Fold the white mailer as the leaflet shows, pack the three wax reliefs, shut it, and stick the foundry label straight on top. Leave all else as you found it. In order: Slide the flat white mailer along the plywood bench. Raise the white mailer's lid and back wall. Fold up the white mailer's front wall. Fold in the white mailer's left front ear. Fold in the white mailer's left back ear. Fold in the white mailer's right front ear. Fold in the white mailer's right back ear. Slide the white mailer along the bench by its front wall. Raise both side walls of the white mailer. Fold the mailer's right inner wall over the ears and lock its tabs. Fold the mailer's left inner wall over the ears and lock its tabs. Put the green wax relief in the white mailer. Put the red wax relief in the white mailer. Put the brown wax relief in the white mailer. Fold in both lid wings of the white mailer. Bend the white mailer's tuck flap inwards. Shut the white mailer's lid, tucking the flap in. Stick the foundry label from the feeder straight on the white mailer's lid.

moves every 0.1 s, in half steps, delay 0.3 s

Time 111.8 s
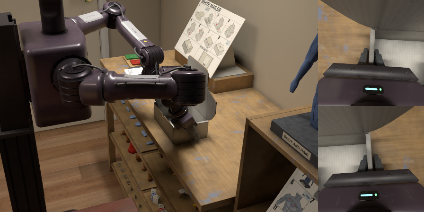C529 R538707565548587513535495406019e521618491 L521707614546587520534504406020e455617657

R480422491498496506509 L470418496497500508515
R486416474494484506500e486458455 L455420520500506513500
R498416457493470502497e474452423 L444430550501510515525
R515422440499460496500e454468382 L437450582500508513500
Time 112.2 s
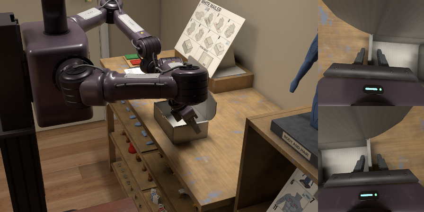C529 R537695565547587517535499406040e520614486 L520695613548586517534500406043e451612660

R530432428506456494494 L434470604499502508500
R541438419512456491500 L433486618498496506500
R546444423512458489500 L437494626
R530468451509474493500 L437500631499496504500
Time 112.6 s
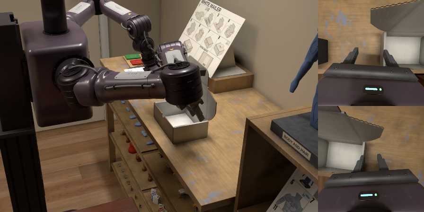C529 R538678554542587526556497417034e514605469 L508682626540590515529503404074e436605668

R510490484503490497500 L437502631499496504500
L438504633497496503500
L439504631497496503500
L438500629499496502500
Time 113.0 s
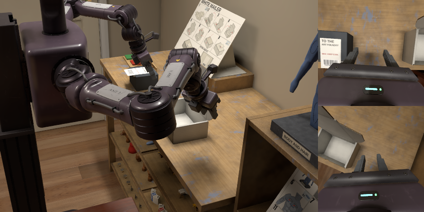C529 R546668541538582542575500433034e497611442 L493680653537592514531502405074e405613676

L438500627501496503500
L438500627501496504500
L438500627499498504500
L440500629499498504500
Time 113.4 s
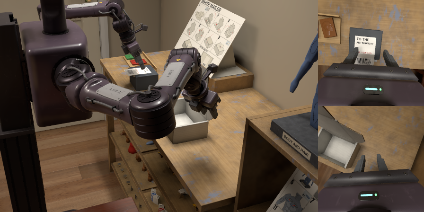C529 R546668542538582542575499434034e497612442 L480681682536592513534501406074e384620673

L440502629499496504500
L438500627501496503500
L439502625501496503500
L439506620499496504500
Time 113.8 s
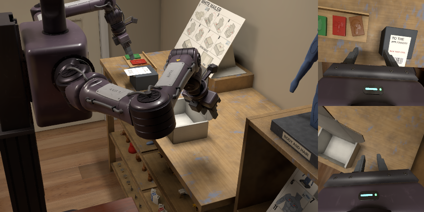C529 R546668542538582542575499434034e497612442 L466681711533594512536500407074e377622671

L442512611
Re501500504 L453514592501498503500e561478513
L463512568e558476510
L465506564503498503500e571472508
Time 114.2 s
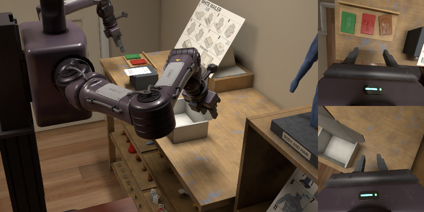C529 R545668542538582542575499434034e497612442 L452683738530595511538499408074e383620673

L465510558501496503500e589482506
L477504543e584496502
L489500519
L497498503502500501500
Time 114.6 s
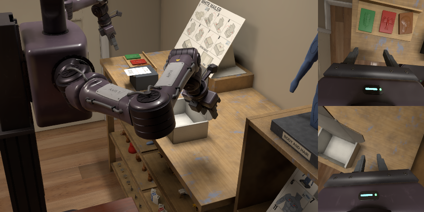C529 R545668542538582542575499434034e497612442 L444686754529595512539499408074e397616676

hold
hold
hold
hold
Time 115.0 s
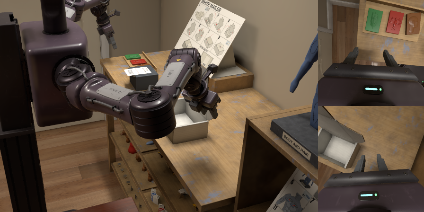C529 R546668542538582542575499434034e497612442 L441687758529595512540500408074e407615676

R500500494
R501500492
hold
R499500497
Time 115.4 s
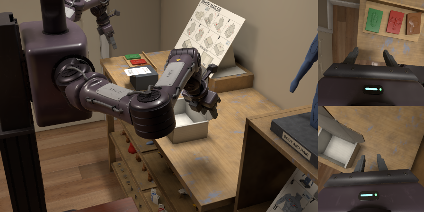C529 R546668542538582542575499434034e497612442 L441687758529595512540500408074e407615676

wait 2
B500506493
B500518479
B501530465
B501535460
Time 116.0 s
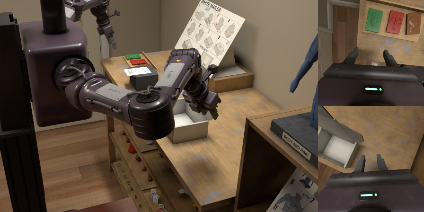C529 R546669541538582542575499434034e497612441 L441687758529595512540500408074e407615676

B500530467
B500516482
hold
hold
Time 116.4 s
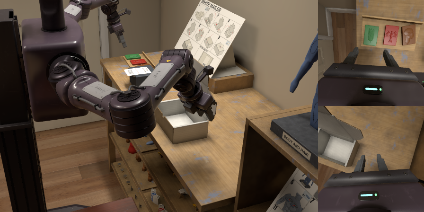C529 R542669539542582539569499427034e484612444 L457687765530595510531500405074e416615686

hold
hold
hold
hold
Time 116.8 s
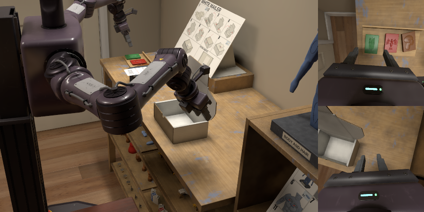C529 R540669539543582537566499425034e478612445 L463686767530595509528500404074e418615690

hold
hold
hold
L503530497500500500497
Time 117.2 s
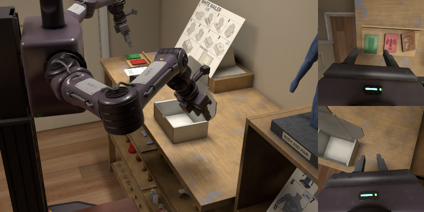C529 R540669539543582537566499425034e479612446 L463687767530595508528500404074e419615689

L507562498500500500496
L509568499
L509556499
L511544500
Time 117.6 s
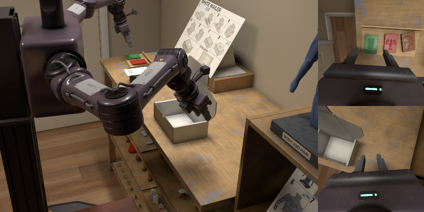C529 R540669539543582537566499425034e479612446 L463689767530595509528500404074e419616689

L509534499502502501497
L505520498
L501504498500500500497
hold
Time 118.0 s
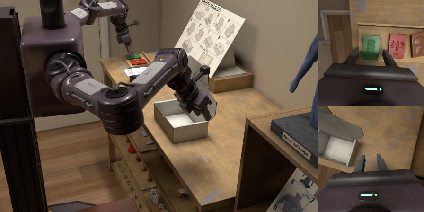C529 R540669539543582537566499425034e479612446 L465703768530595508528500404070e422623689

L497496497501500498497
hold
L498498495500500500497
L499498496
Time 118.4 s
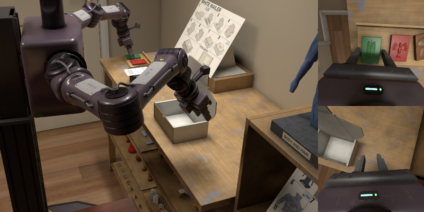C529 R540669539543582537566499425034e479612446 L466706768529595508528500404064e425625688

L499498496500500500497
hold
L497496497500500500497
hold
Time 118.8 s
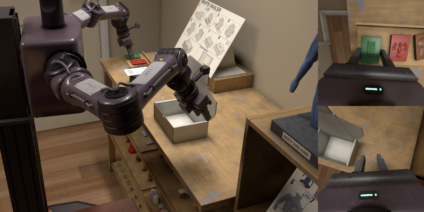C529 R540669539543582537566499425034e479612446 L466706768530595508528500404058e424625689

L500488494502500501497
L503448480502506501500
L505406461501512498500
L509396431501522498500
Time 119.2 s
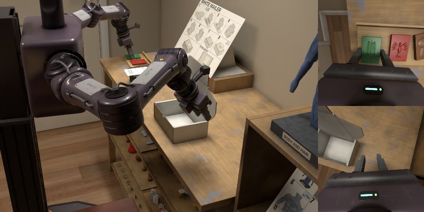C529 R540669539543582537566499425034e479612446 L466706768530595508527499404055e425625688

L514412405500530500500
L523438387499536502500
L529462376497538501500
L534480368498536499500
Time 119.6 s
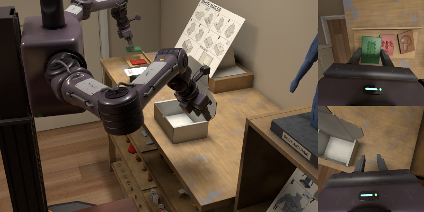C529 R540669539543582537566499425034e479612446 L468691760531595506519500402055e411617690

L538490363498534499500
L536496360498534499500
L536498362498536499500
L536498362498536499500
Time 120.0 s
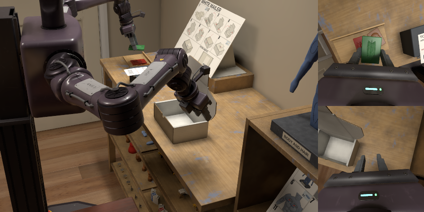C529 R540669539543582537566499425034e479612446 L474681735531595498492501400055e396619690

L536498360498534499500
L536498360500534500500
L536498360499534502500e539478503
L536498360497534501500e548470502
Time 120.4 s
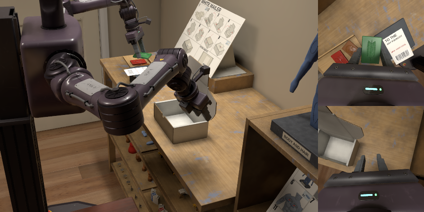C529 R540669539543582537566499425034e479612446 L483681705529595490467501406055e393621689

L536496362498534499500e556468503
L533496363498534499500e568468499
L534498361497536501500e580464496
L536500362498534499500e589458487
